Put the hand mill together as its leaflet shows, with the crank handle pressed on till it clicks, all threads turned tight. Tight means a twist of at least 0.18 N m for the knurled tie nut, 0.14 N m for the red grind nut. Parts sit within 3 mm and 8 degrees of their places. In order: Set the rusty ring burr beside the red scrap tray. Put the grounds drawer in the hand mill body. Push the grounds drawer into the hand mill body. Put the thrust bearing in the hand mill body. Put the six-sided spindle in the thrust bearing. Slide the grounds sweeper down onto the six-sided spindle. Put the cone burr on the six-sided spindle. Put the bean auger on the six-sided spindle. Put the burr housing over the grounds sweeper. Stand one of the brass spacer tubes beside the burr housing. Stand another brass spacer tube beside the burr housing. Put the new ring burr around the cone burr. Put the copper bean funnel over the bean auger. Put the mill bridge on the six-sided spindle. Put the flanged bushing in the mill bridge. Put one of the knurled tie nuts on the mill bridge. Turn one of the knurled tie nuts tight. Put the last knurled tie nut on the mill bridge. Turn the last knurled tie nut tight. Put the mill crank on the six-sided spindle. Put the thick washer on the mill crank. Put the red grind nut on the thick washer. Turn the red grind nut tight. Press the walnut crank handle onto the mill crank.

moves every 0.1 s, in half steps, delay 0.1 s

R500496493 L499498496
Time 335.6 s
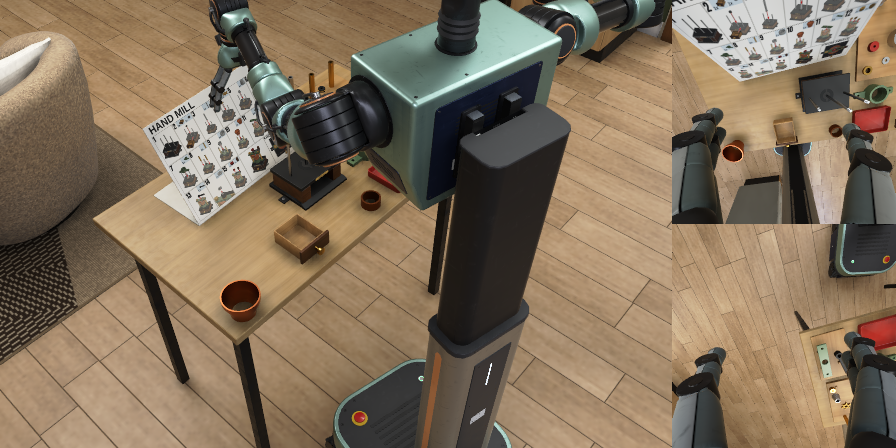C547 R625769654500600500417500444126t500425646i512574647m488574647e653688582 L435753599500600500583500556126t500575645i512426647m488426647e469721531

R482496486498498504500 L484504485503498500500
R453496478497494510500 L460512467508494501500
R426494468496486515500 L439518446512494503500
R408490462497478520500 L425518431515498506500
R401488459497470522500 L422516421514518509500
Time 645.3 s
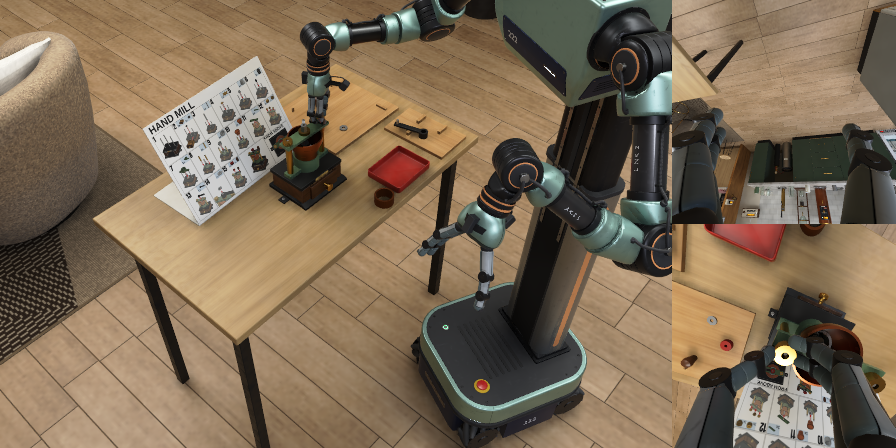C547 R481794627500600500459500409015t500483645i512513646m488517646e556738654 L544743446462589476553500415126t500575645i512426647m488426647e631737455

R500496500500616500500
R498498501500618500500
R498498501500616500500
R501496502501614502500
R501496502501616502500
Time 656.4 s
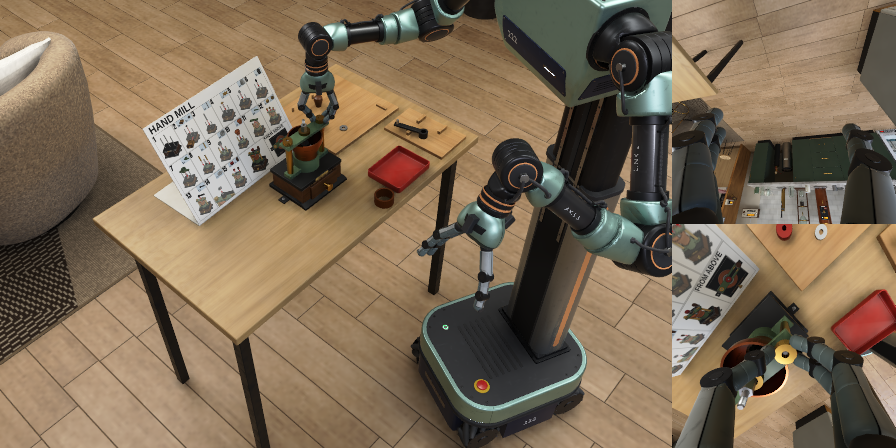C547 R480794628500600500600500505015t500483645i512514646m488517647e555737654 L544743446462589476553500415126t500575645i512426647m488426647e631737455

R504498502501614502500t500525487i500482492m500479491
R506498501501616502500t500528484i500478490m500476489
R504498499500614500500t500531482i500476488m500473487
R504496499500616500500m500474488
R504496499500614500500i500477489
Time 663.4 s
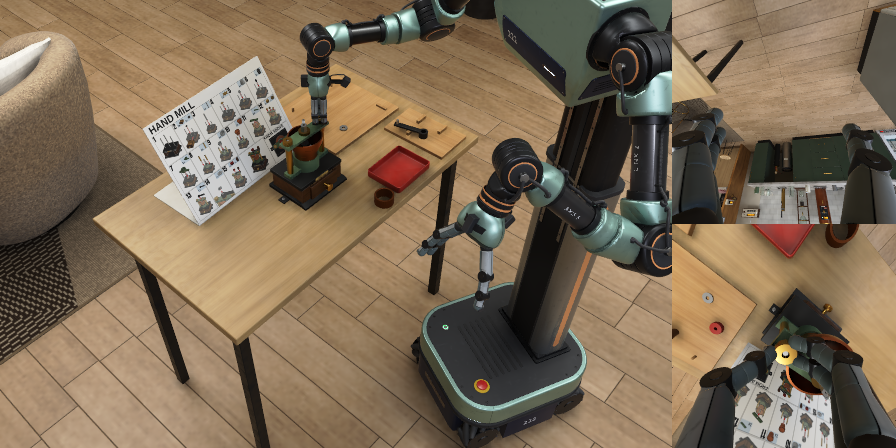C547 R481795628500600500487500401013t500484644i512513646m488516646e556737654 L544743446462589476553500415126t500575645i512426647m488426647e631737455

R503500498500616500500
R500500497502618499500
R500500497502618499500
R500500497500618500500
R499500498500616500500
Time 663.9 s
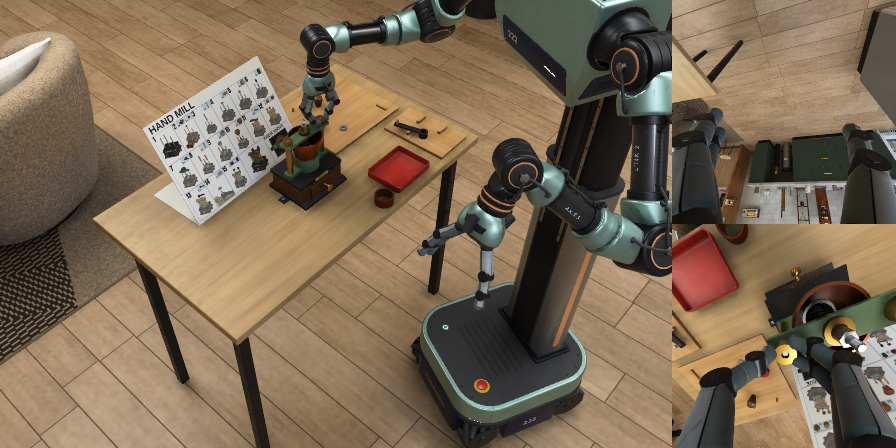C547 R481795627500600500407500464013t500484644i512513646m488516646e556738653 L544743446462589476553500415126t500575645i512426647m488426647e631737455

R499500498500614500500
R499500498500618500500
R499500498500614500500
R498500501500618500500
R498500501500606500500
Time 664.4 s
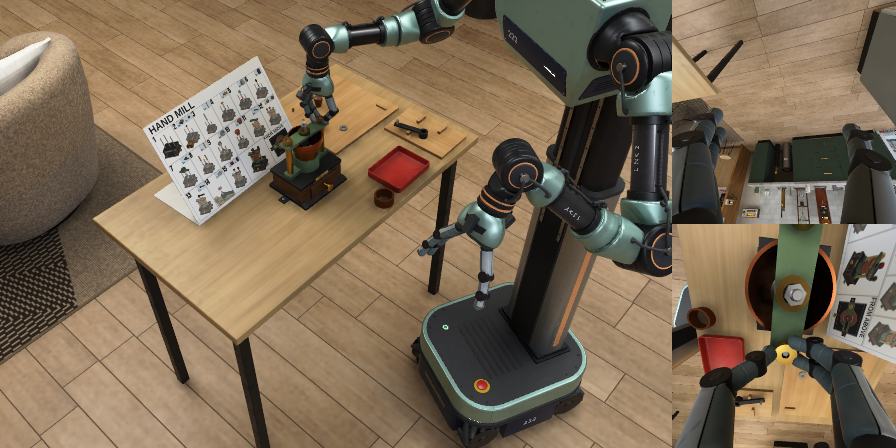C547 R481795627500600500423500564013t500484644i512512646m488516646e556738652 L544743446462589476553500415126t500575645i512426647m488426647e631737455

R500500503500566500500
R501500502500522500500
hold
hold
R501500502500536500500
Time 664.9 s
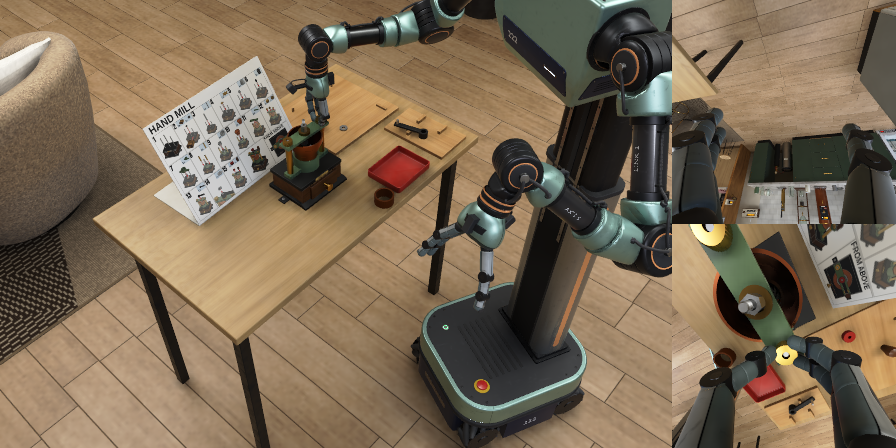C547 R480795627501600500462500592013t500484644i512512646m488516646e555738652 L544743445462589476553500415126t500575645i512426647m488426647e631737455

R500500503500570500500
R501500504500586500500i500480490
R505500504500580500500i500484491m500472487
R510500503500550500500i500492496m500470486
Ri500502502m500467485
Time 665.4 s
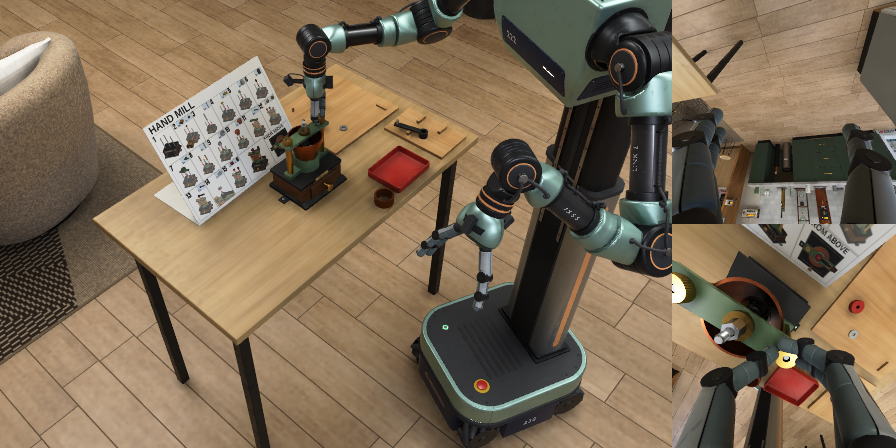C547 R479795627500600500514500599006t500486644i512499640m488519646e555738652 L544743445462589476553500415126t500575645i512426647m488426647e631737455

Rt500526485i500497499m500469486
R510502503499502498500
R510502503499508498500
R508500504499532498500
R508500504500558500500
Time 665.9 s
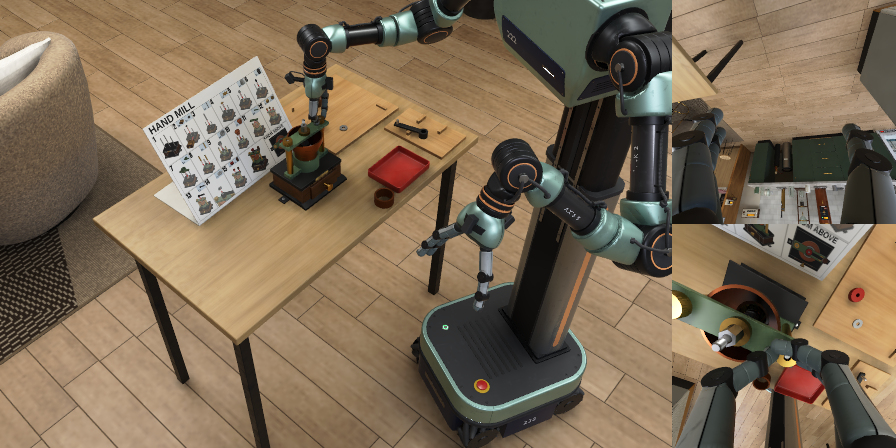C547 R479795627500600500524500597004t500486644i512495638m488520647e555738652 L544743446462589476553500415126t500575645i512426647m488426647e631737455

R508502504498572501500
R506500508498570501500t500527485i500499500m500468485
R504500509500544500500
R504500509500518500500
hold
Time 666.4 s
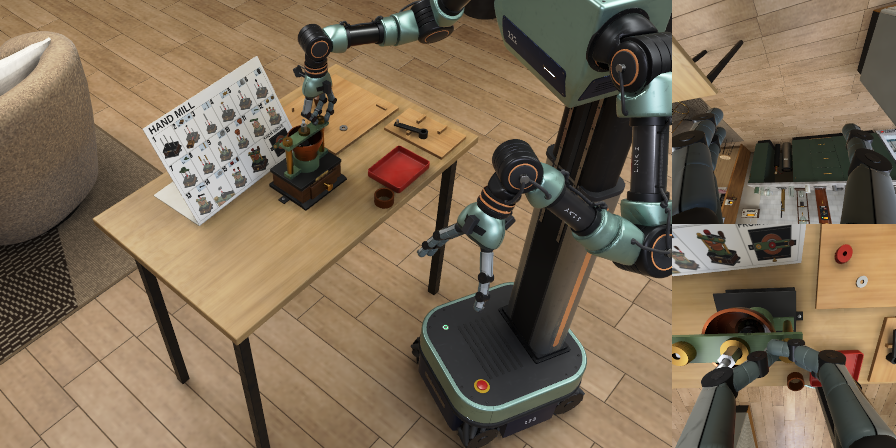C547 R480795626500600500568500573001t500487644i512491637m488519646e555738653 L544743445462589476553500415126t500575645i512426647m488426647e631737455

hold
Rt500521490m500475490
R502498513t500507497m500494498
Rt500499500m500504500
Rt500498500i500503501m500505501
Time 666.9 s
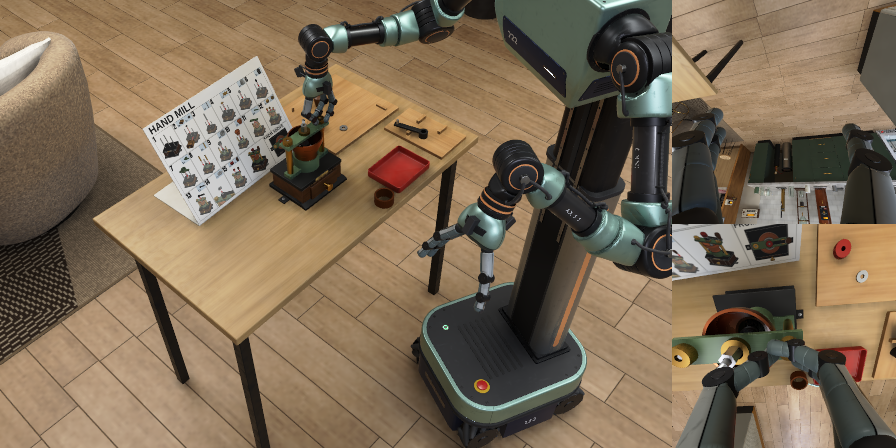C547 R480795626500600499570501571000t500487644i512491636m488515646e555738653 L544743445462589476553500415126t500575645i512426647m488426647e631737455

Rt500497500i500505501m500506501
R501498512t500497499i500507501m500506500
Rt500493501i500526508m500509500
R502498503t500493501i500532510m500504500
R503488500t500493501i500539511m500501500
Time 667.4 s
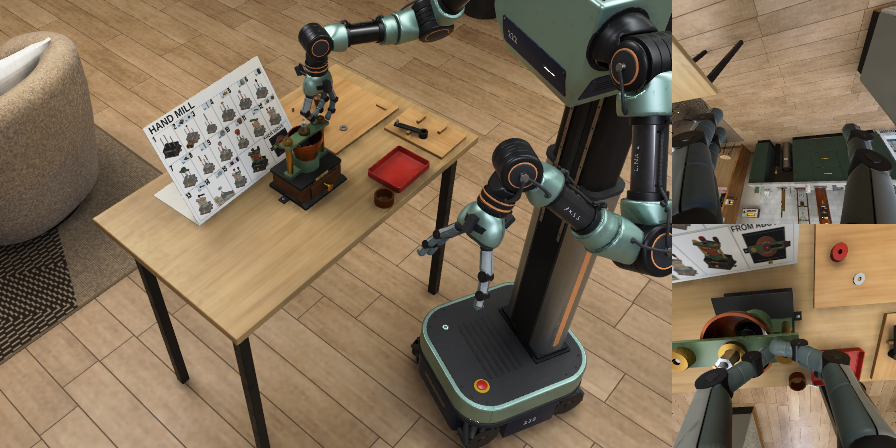C547 R480795627500600499570501571012t500480644i512496636m488524646e555738654 L544743446462589476553500415126t500575645i512426647m488426647e631737455

R504480502502498499500i500542509m500499500
R504472502502494499500t500496500i500539505m500501500
R504462502500488500500i500510501
R509472506500478500500i500491500
R515488506500468500500i500484500
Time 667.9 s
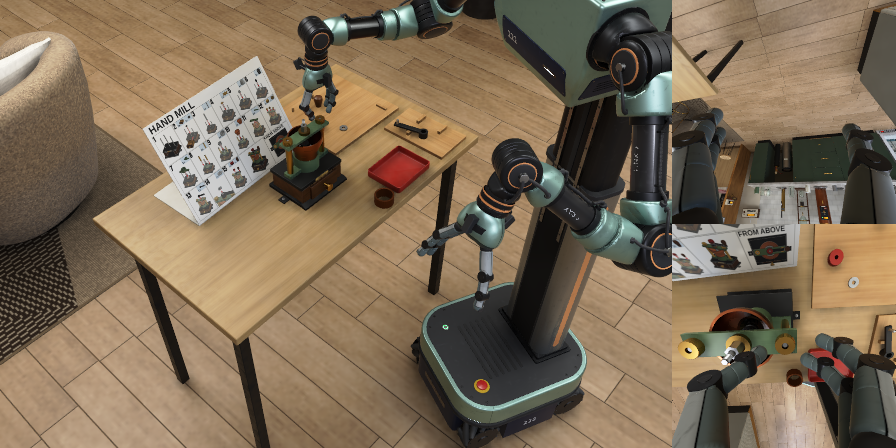C547 R480789627500600500567500574045t500472645i512543647m488526647e554736656 L544743446462589476553500415126t500575645i512426647m488426647e631737455

R520498507500462500500
R522502509499462498500
R526504511499462498500
R526506511500462500500
R527508512498462501500
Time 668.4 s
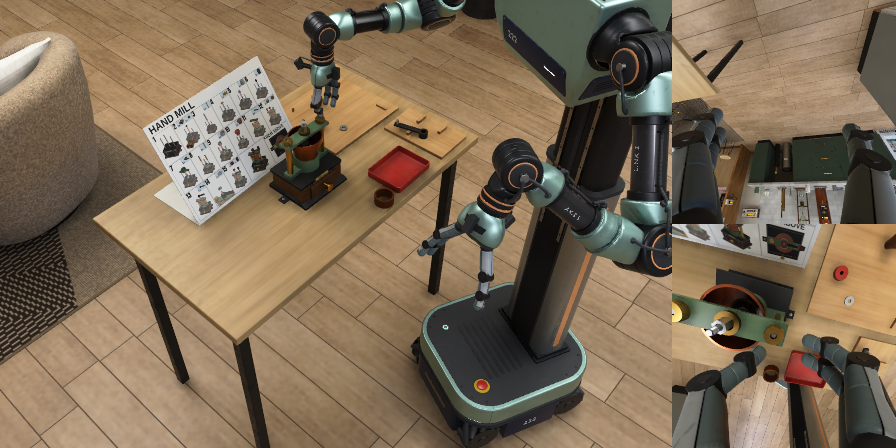C547 R485788629501600500539500592039t500472645i512528647m488527647e557733661 L544743446462589476553500415126t500575645i512426647m488426647e631737455

R528510514500462500500
R530510513500462500500
R530510513500462500500
R530510513500464500500
R530512513500464500500
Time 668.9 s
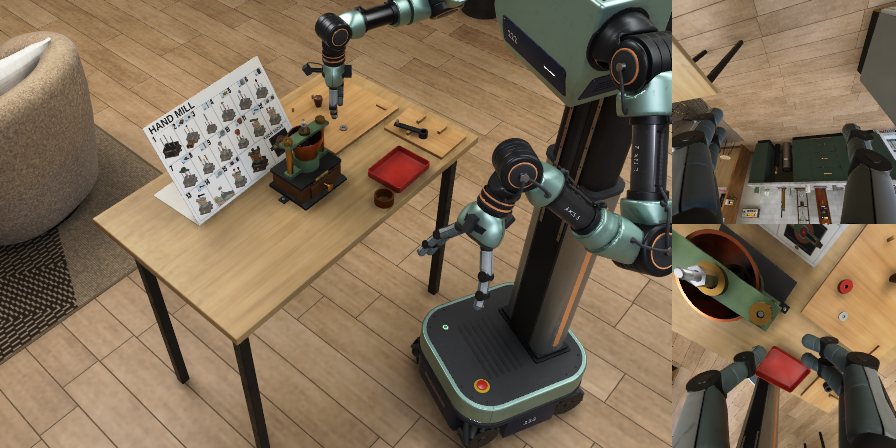C547 R492791633500600500505500600038t500472645i512527647m488527647e563729668 L544743446462589476553500415126t500575645i512426647m488426647e631737455

R531514514500462500500
R532514516500462500500
R532514516498464501500
R532516516498464501500
R535518516499462498500
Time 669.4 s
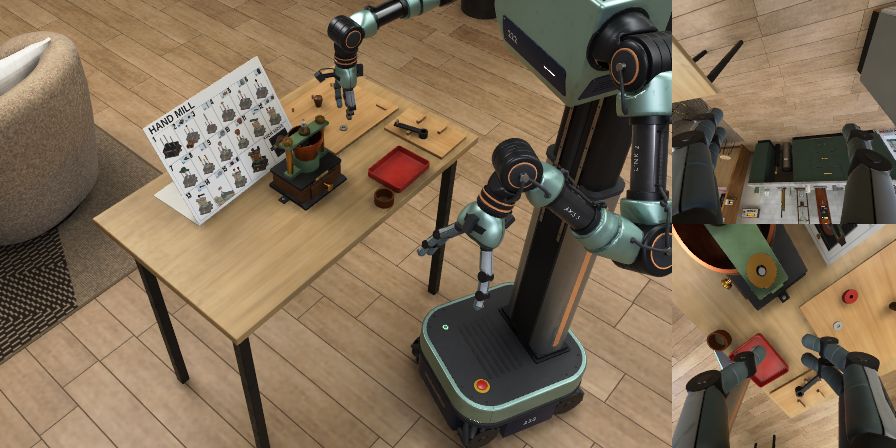C547 R499795637500600500471500596038t500472645i512527647m488527647e568724675 L544743446462589476553500415126t500575645i512426647m488426647e631737455

R536520518500462500500
R536520518500462500500
R539522518500462500500
R537522519500464500500
R537522519500464500500
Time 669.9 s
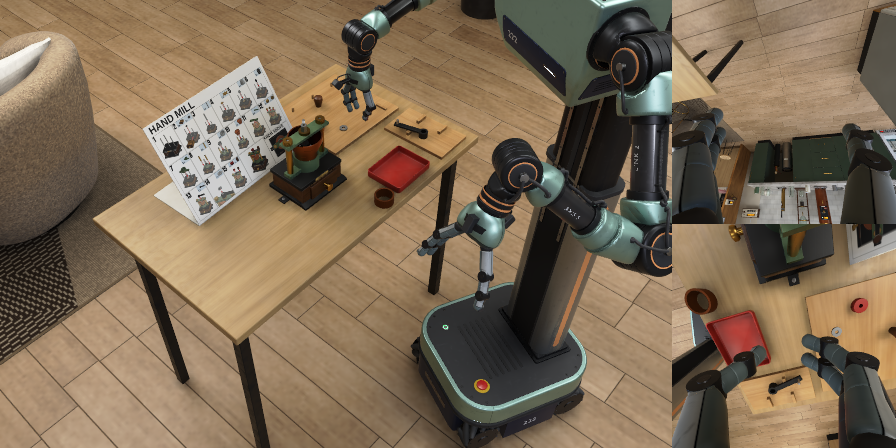C547 R509801641500600500439500580038t500472645i512527647m488527647e572717681 L544743446462589476553500415126t500575645i512426647m488426647e631737455

R536522518500464500500
R538522517500462500500
R539522518500462500500
R539520518500462500500
R538520517500462500500
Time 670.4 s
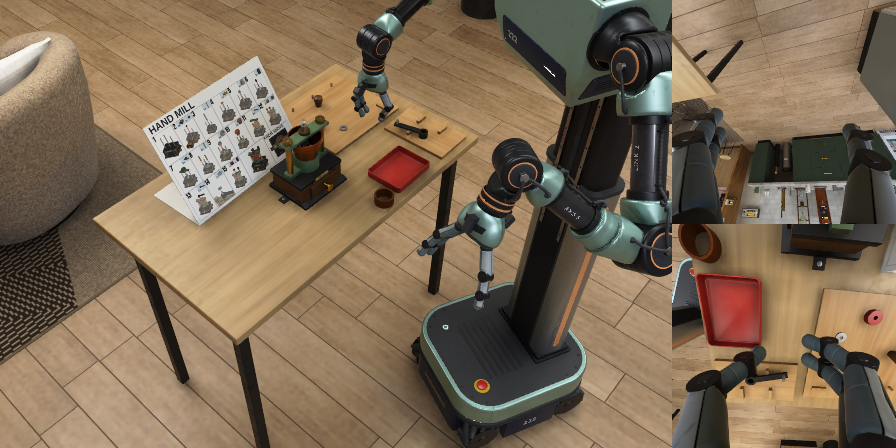C547 R518807646500600500416500554038t500472645i512527647m488527647e576711685 L544743446462589476553500415126t500575645i512426647m488426647e631737455

R536518515500464500500
R536518515500464500500
R536518515500462500500
R534516515500462500500
R535516513500462500500
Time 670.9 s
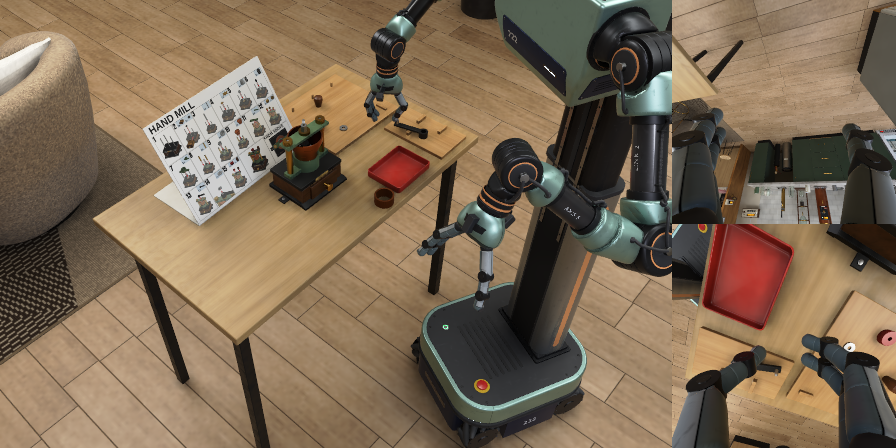C547 R528813650500600500402500522038t500472645i512527647m488527647e580708688 L544743446462589476553500415126t500575645i512426647m488426647e631737455

R535516513500462500500
R535514513500464500500
R535514513500464500500
R534514512500464500500
R534514512500462500500
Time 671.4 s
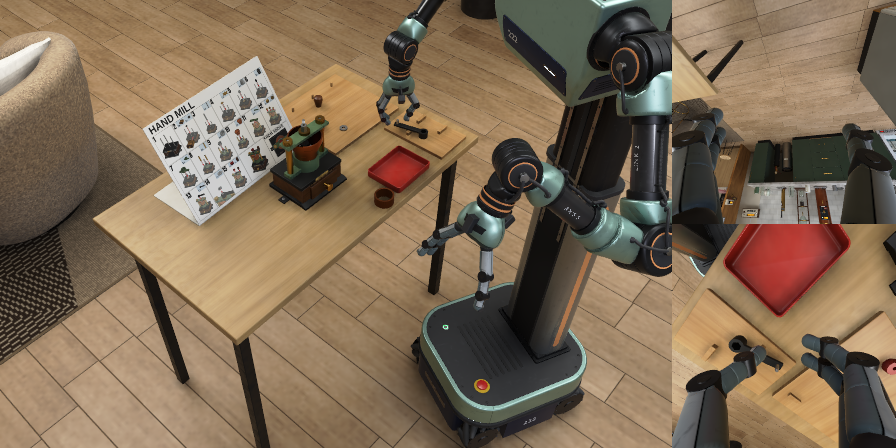C547 R536817654500600500401500487038t500472645i512527647m488527647e584706689 L544743446462589476553500415126t500575645i512426647m488426647e631737455

R532514513500462500500
R532514513500462500500
R534514512500462500500
R531514511500464500500
R531514511500464500500
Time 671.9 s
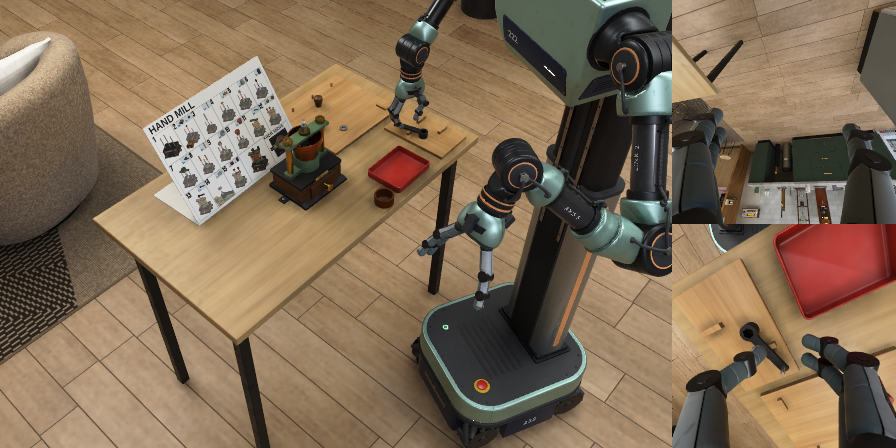C547 R545822657500600500411500454038t500472645i512527647m488527647e589705689 L544743446462589476553500415126t500575645i512426647m488426647e631737455

R533514510500462500500
R531514511500462500500
R531514511500462500500
R528512511500464500500
R523512508500468500500
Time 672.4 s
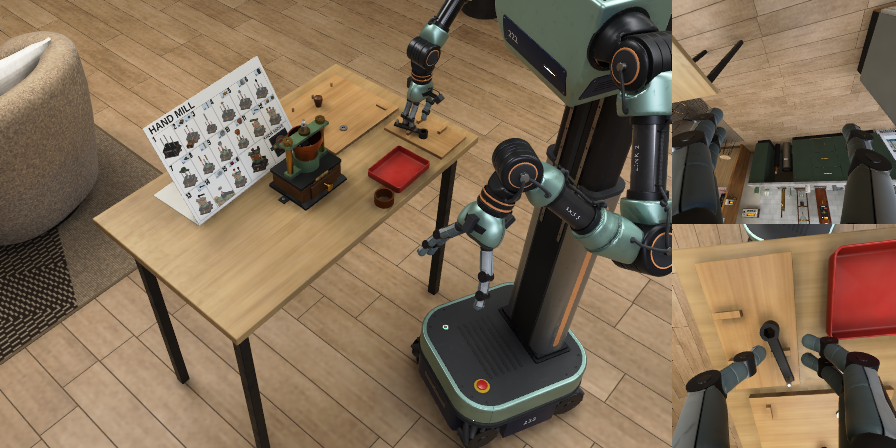C547 R553826660500600500432500426038t500472645i512527647m488527647e595706688 L544743446462589476553500415126t500575645i512426647m488426647e631737455

R519512506500472500500
R515510504500476500500
R510506503500482500500
R504502502
hold
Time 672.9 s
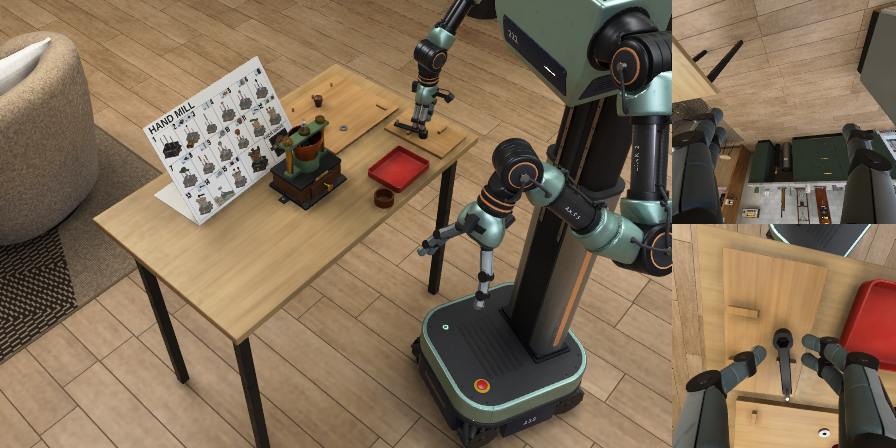C547 R557829662500600500452500412038t500472645i512527647m488527647e599707686 L544743446462589476553500415126t500575645i512426647m488426647e631737455

hold
hold
R501514502
R501530504501500502500
R502534503
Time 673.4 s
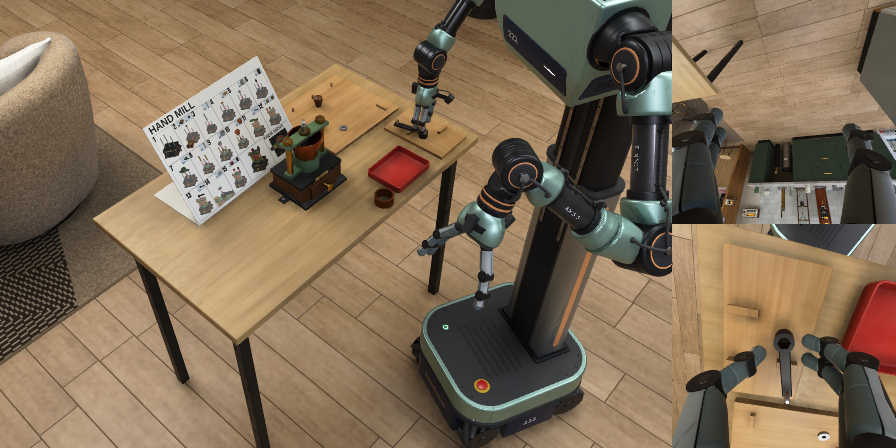C547 R557831662500600500453500412038t500472645i512527647m488527647e600709686 L544743446462589476553500415126t500575645i512426647m488426647e631737455

R503526500t500503501i500496500m500496500
R502520499t500504501i500495500m500495500
R502514499t500504500i500495500m500495500
R502508499t500506500i500495500m500495500
R500502500t500506500i500495500m500495500
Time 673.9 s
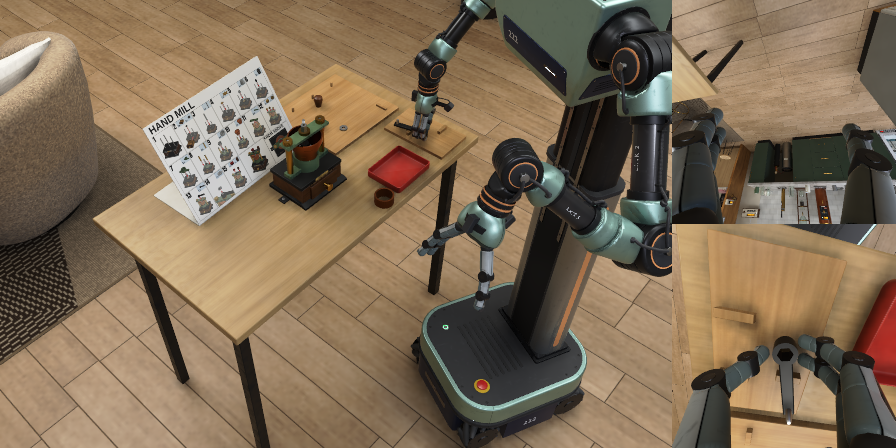C547 R557837662500600500453500412031t500475646i512523647m488523647e604717680 L544743446462589476553500415126t500575645i512426647m488426647e631737455

Rt500505500i500495500m500495500
Rt500506500i500495500m500495500
Rt500501500i500499500m500499500
Rt500513495i500491497m500491497
Rt500525488i500481492m500481492
Rt500533481i500474488m500474488
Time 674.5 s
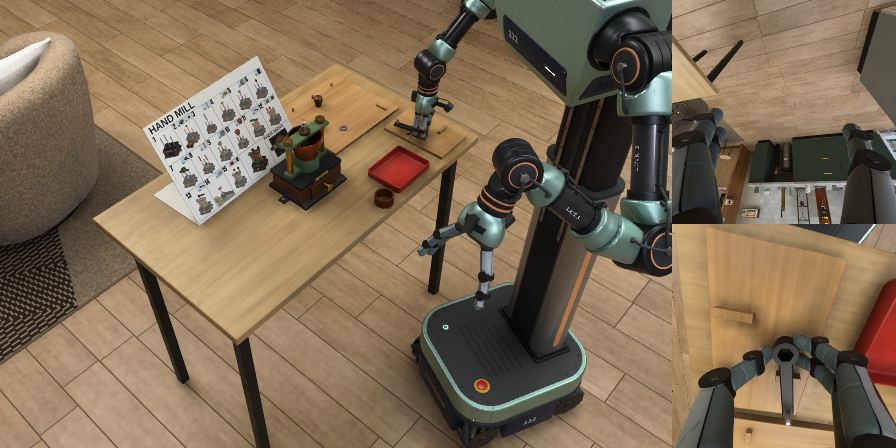C547 R557838662499600500453500412019t500481646i512518647m488518647e604717680 L544743446462589476553500415126t500575645i512426647m488426647e631737455

Rt500531482
Ri500474488m500474488
R501488502
R501476502t500530484
R500472500
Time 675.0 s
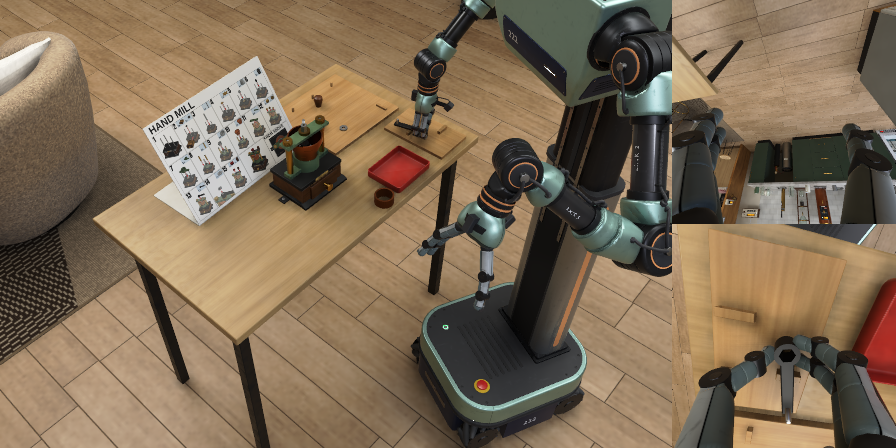C547 R557836663500600500453500412017t500484644i512518646m488517646e604716680 L544743446462589476553500415126t500575645i512426647m488426647e631737455

R502474499
R502482499
hold
hold
hold
R495480494500508500500
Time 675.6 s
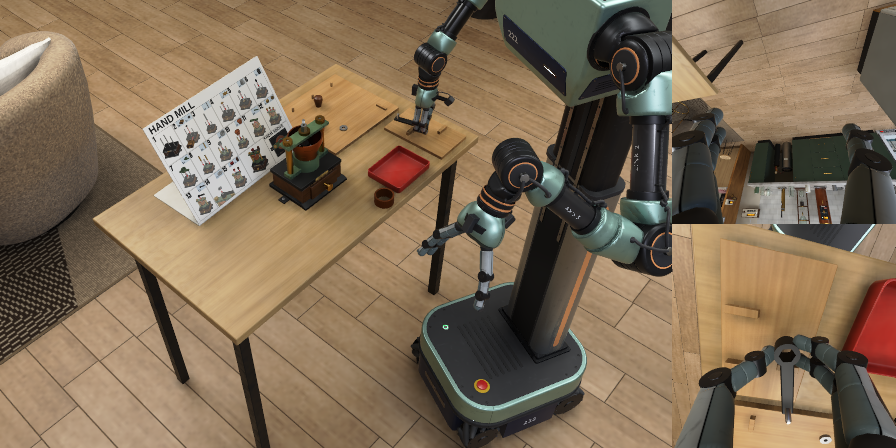C547 R557832662500600500453500412017t500484644i512518646m488517646e601711684 L544743446462589476553500415126t500575645i512426647m488426647e631737455

R485462486500520500500
R467448473500528500500
R451444462498532501500
R450452460498532501500
R457466467498530501500
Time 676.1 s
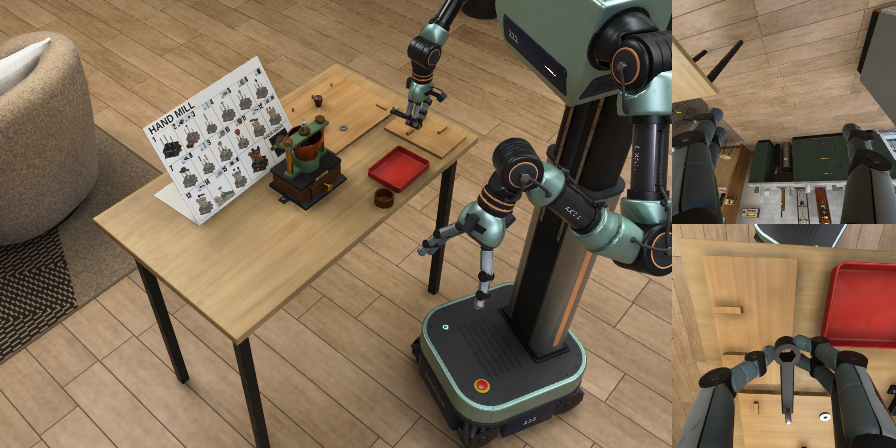C547 R550822657499600500438499422017t500484644i512518646m488517646e592704689 L544743446462589476553500415126t500575645i512426647m488426647e631737455

R468476474500524503500
R480484483501516502500
R491492492500508500500
hold
hold
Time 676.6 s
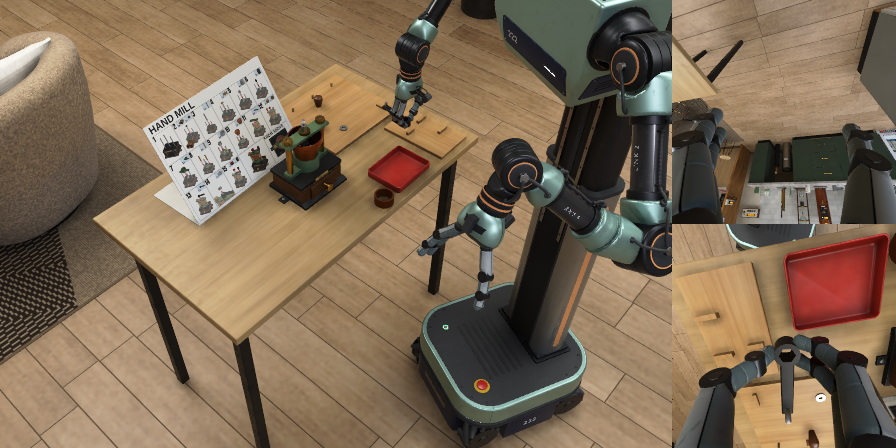C547 R542817651499600500424499435017t500484644i512518646m488517646e587704689 L544743446462589476553500415126t500575645i512426647m488426647e631737455

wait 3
R503500500
hold
hold
Rt500529484i500473487m500473487
hold
B504499500
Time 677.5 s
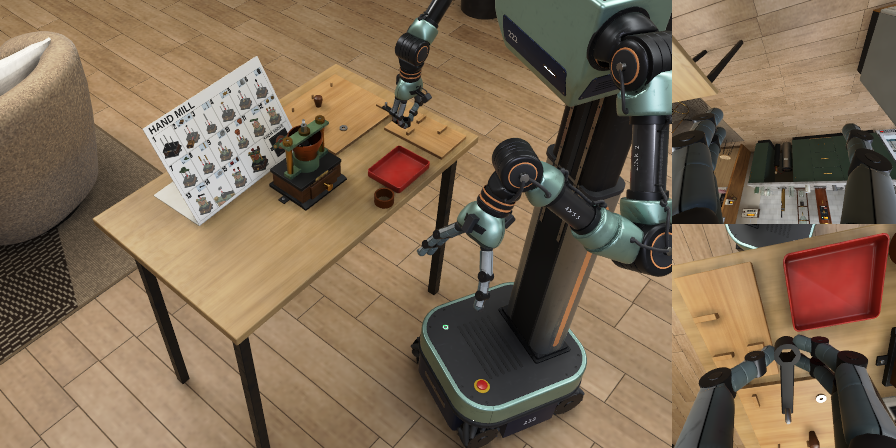C547 R542817651499600499424499435017t500484644i512518646m488517646e587705689 L544743446462589476553500415126t500575645i512426647m488426647e631737455

B515495499
R500498500 B531491499
B544487499
B549486499
B549485498
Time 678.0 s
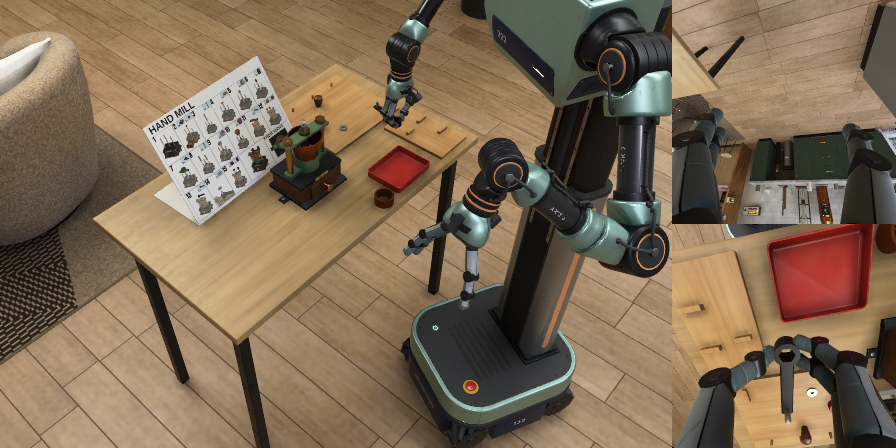C547 R533817650498600499424498435017t500483644i512518646m488517646e576704688 L535742445461589476552500415126t500575645i512426647m488426647e619737454

B539488499
B526492499
hold
hold
hold
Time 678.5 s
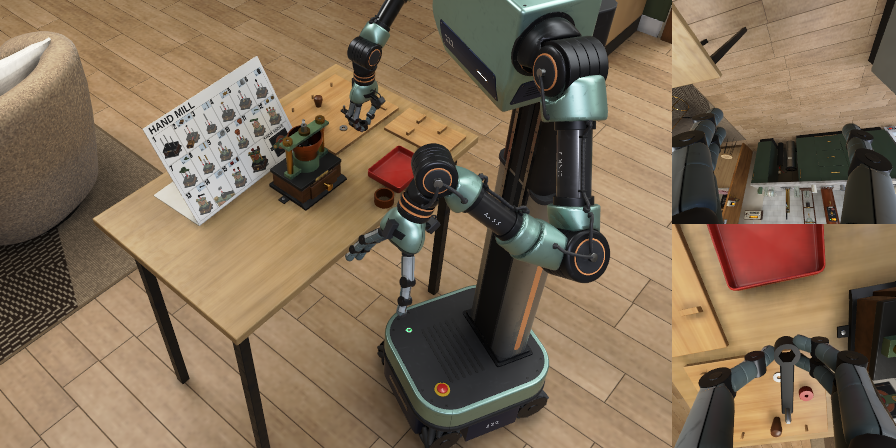C547 R512818649500600499424499436017t500483644i512518646m488517646e558704687 L511743444462590476552499415126t500575645i512426647m488426647e601736452

hold
hold
hold
hold
Rt500529485
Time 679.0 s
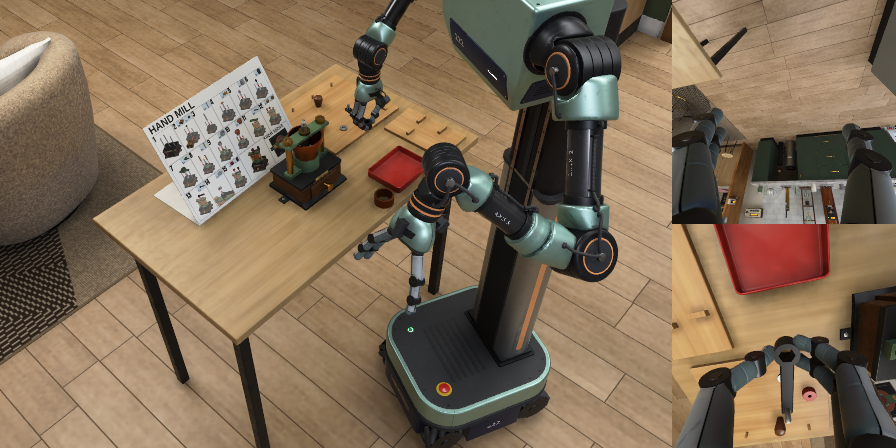C547 R514817649499600499424499436017t500483644i512518646m488517646e559704687 L515743444462589476552500415126t500575645i512426647m488426647e601737453

hold
hold
R491482484500510500500
R476468468500520500500
R467456457501528502500
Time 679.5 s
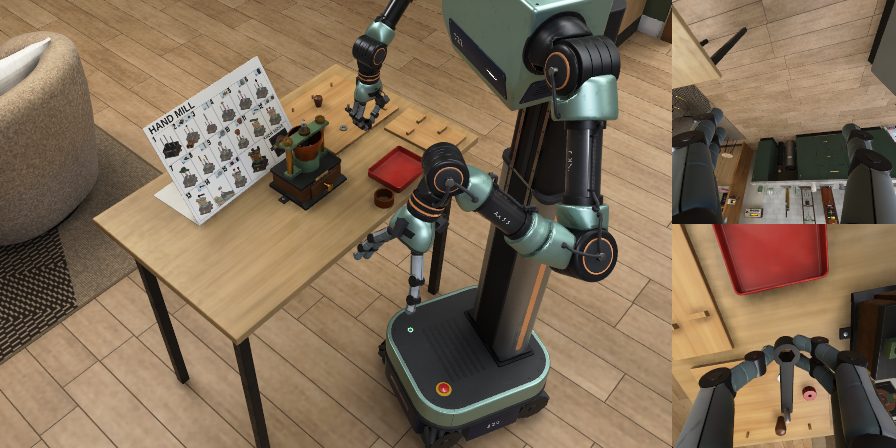C547 R513816648499600499422499438017t500483645i512517646m488517646e558704687 L515743444462589476552500415126t500575645i512426647m488426647e601737453

R464450452500532503500
R464444449500534503500
R464444449498536501500
R464442452498536501500
R459440453500536503500
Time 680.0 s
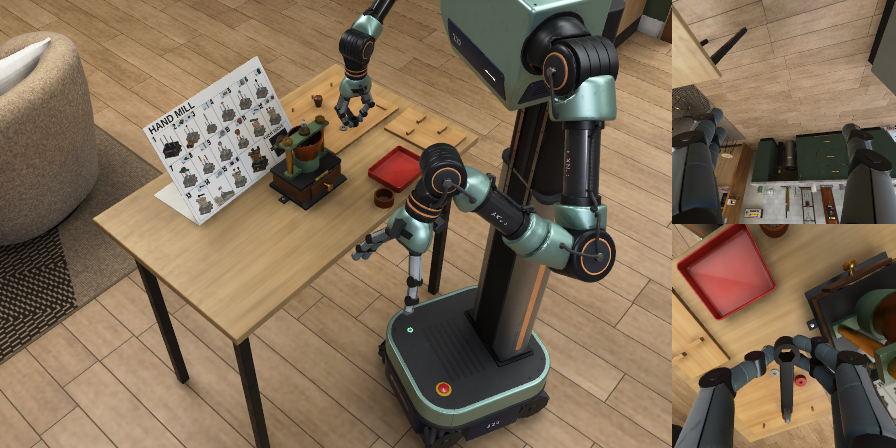C547 R503803636498600500407498463017t500483645i512517646m488517646e550704687 L514743444462589476552500415126t500575645i512426647m488426647e601737453

R457440457501536502500
R455440461501536502500
R450444467500534503500
R448450471500534503500
R442456473501536502500 L503498500
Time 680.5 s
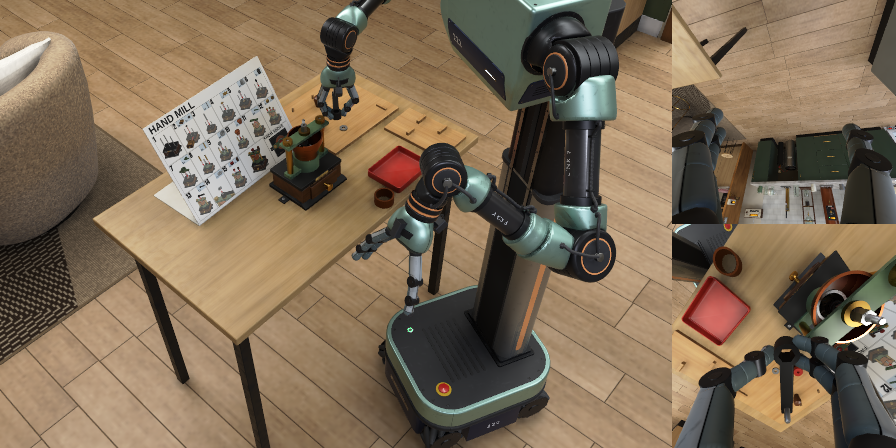C547 R491788625496600501400496495017t500483645i512517646m488517646e545712683 L514743444462589476552500415126t500575645i512426647m488426647e601737453

R441464472501536502500
R443472471502534503500
R448480474502532503500
R462488479501530502500
R475496487501526502500
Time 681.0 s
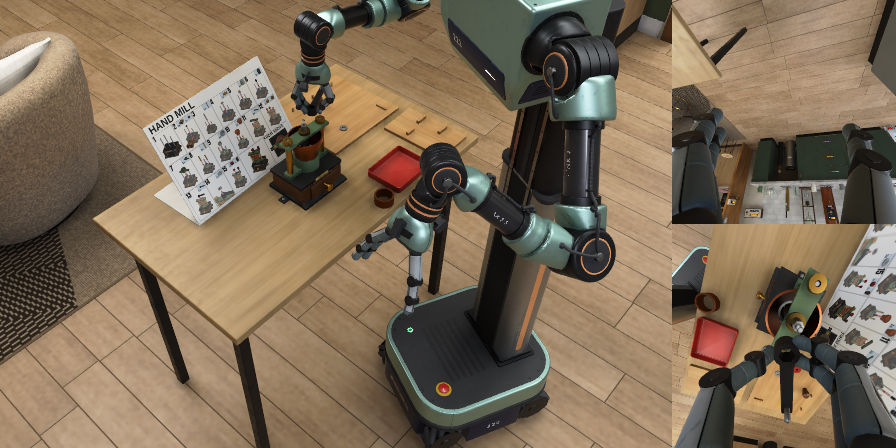C547 R475780617495600503404495528017t500483645i512517646m488517646e540732665 L514743444462589476552500415126t500575645i512426647m488426647e601737453

R487502492501520502500
R496506498500514503500
R500504500
hold
R501498502
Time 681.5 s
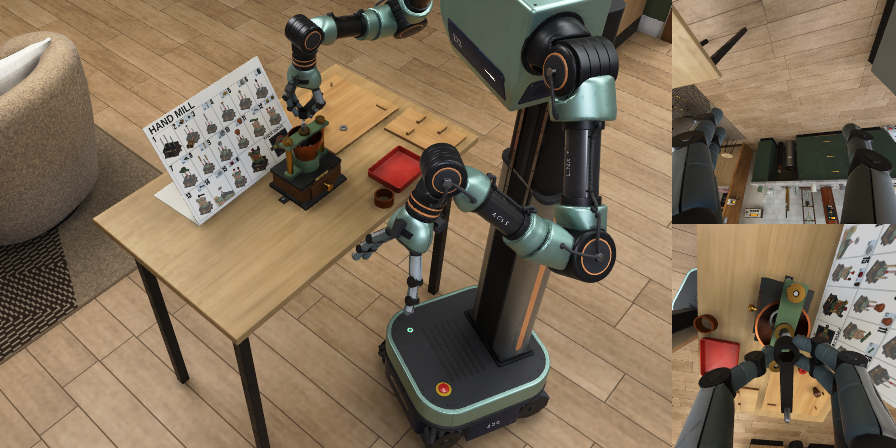C547 R471780615495600503410494543017t500483645i512517646m488517646e538737658 L514743444462589476552500415126t500575645i512426647m488426647e601737453

hold
R503498500502500499500
hold
R501506502502500499500
R500522503504500495500t500529485m500473486
R500528500505500494500
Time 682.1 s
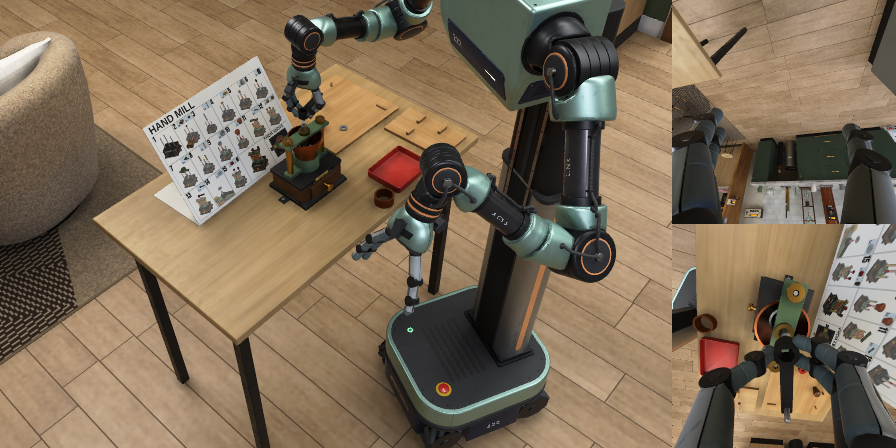C547 R471781615495600504410494543017t500483645i512517646m488517646e538738657 L514743444462589476552500415126t500575645i512426647m488426647e601737453

R500522500504500495500
R500516500
R501510502
R504508502
R504506502
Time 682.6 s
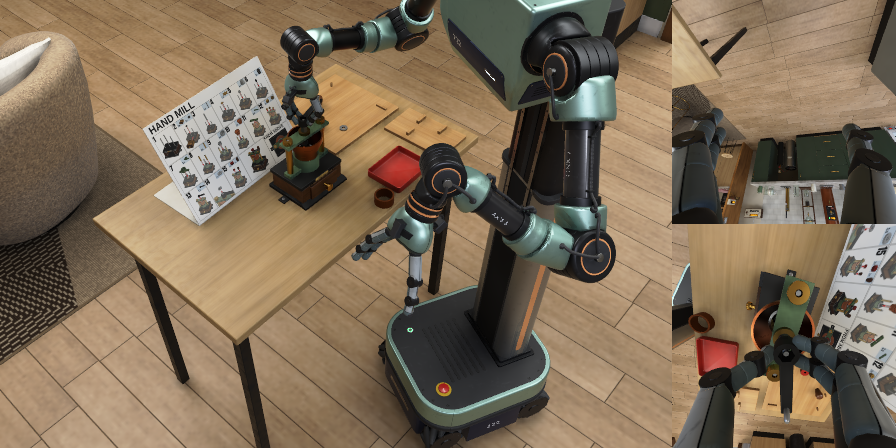C547 R470787615499600506410497543017t500483645i512517646m488517646e539742651 L514743444462589476552500415126t500575645i512426647m488426647e601737453

R503504500
hold
hold
hold
hold
R503502500500504500500
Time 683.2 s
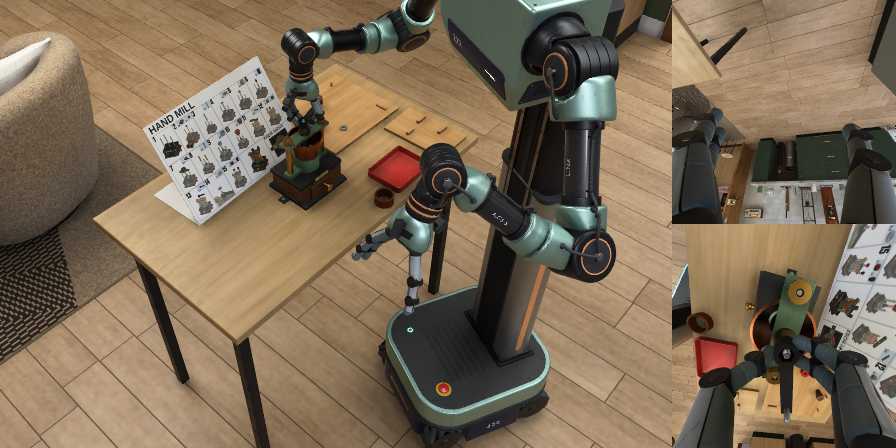C547 R471789616499600506410497543017t500483645i512517646m488517646e540742651 L514743444462589476552500415126t500575645i512426647m488426647e601737453

R503506500500510500500
R501506502500514500500
R500504500502516499500
R502502499502516499500
R502500499500516500500
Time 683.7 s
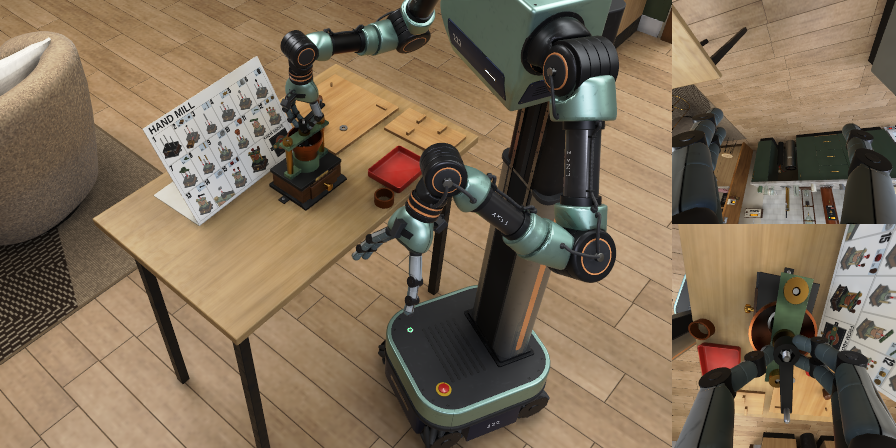C547 R470790616500600507414497551017t500483645i512517646m488517646e540743649 L514743444462589476552500415126t500575645i512426647m488426647e601737453

R503500500501518502500
R501502502501516502500
R501504502500512500500
R501506502500508500500
hold
